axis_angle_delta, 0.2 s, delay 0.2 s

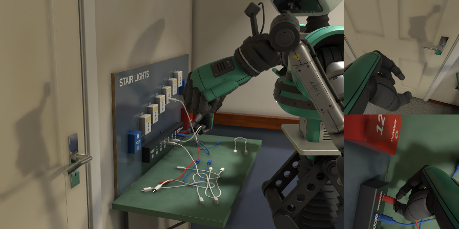R 384 -611 880, 72 40 -57, -18 -68 -71, 0, tips 14 34 125, 17 55 126, 7 43 71, -10 41 61, -21 40 56. L 338 422 1219, 15 -56 -81, -96 -27 1, 14, tips 15 -26 124, 15 -67 125, 6 -43 74, -10 -41 66, -21 -39 60. Base. Camera 343 1215 1389, 7 -97 -23, -100 -7 1

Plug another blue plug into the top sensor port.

right position: -2.7 -1.3 2.8; rotation: -0.57 0.39 -0.72 2.0; gripper: 1.4; thumb: 0.1 -0.8 -0.1; index: -0.2 1.4 -0.1; middle: 0.0 0.1 0.3; ring: 0.0 0.0 0.3; little: 0.0 0.0 0.3
left gripper: 1.4; thumb: 0.0 -0.1 0.0; index: 0.0 0.0 0.0; middle: 0.0 0.0 0.0; ring: 0.0 0.0 0.0; little: 0.0 0.0 -0.1
base: 0.0 0.0 0.0
